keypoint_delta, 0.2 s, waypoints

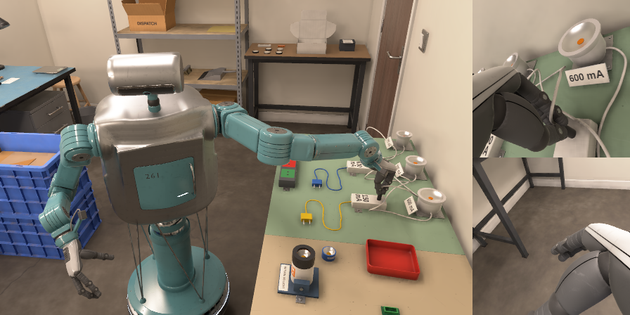R -419 843 784, 73 68 10, -12 26 -96, 96, tips 15 -12 123, 21 106 124, 4 106 125. L 459 725 1016, 0 100 1, -85 1 -52, 0, tips 15 -37 124, 24 -48 125, 7 -54 127. Base. Camera 1591, -1 50 87, 100 3 0

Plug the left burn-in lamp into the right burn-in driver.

R500500500 L500499501465500476535500519t500517500i501471500m500480498 B500500500
